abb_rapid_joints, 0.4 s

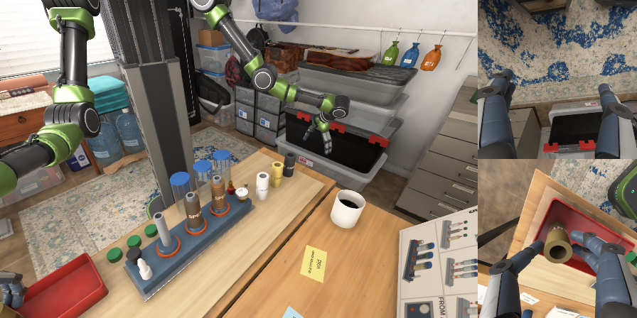R joints 27 33 70 -11 -65 -162, 648 -534 929, 0 0 -100, -72 69 0, 41, tips 0 -30 145, 12 28 147, -12 28 147. L joints 41 34 46 -26 -110 -43, 442 592 791, 0 0 -100, -100 0 0, 126, tips 0 75 145, 12 -74 147, -12 -74 147. Torso joints 658. Base. Camera 1014 -248 1383, -68 44 -59, 55 84 -1
T_ROB_R: MoveAbsJ [27.4,33.0,70.2,-11.3,-64.7,-162.1], vmax, fine, tool0;
T_ROB_R: g_MoveTo 40.5;
T_ROB_R: Set_thumb [0.0,-29.6,145.3];
T_ROB_R: Set_index [11.5,27.9,147.0];
T_ROB_R: Set_middle [-11.5,28.0,146.6];
T_ROB_L: MoveAbsJ [40.9,33.5,46.0,-26.5,-109.9,-43.2], vmax, fine, tool0;
T_ROB_L: g_MoveTo 126.1;
T_ROB_L: Set_thumb [0.0,75.2,145.4];
T_ROB_L: Set_index [11.5,-74.1,146.5];
T_ROB_L: Set_middle [-11.5,-74.1,146.5];
Set_torso [657.8];
Set_base [0.0,0.0,0.0];

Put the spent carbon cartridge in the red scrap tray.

T_ROB_R: MoveAbsJ [27.4,33.3,71.3,-11.2,-66.1,-162.4], vmax, fine, tool0;
T_ROB_R: g_MoveTo 47.3;
T_ROB_R: Set_thumb [0.0,-32.8,145.2];
T_ROB_R: Set_index [11.5,32.2,146.9];
T_ROB_R: Set_middle [-11.5,31.5,146.5];
